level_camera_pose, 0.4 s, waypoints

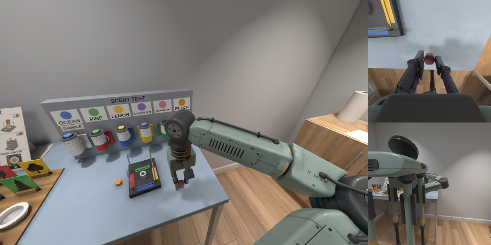R -11 420 286, 0 100 -1, 95 1 32, 26. Base. Camera 499, 0 51 86, 100 0 0
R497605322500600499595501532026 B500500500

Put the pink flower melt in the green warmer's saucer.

R488583351499600500595500531025
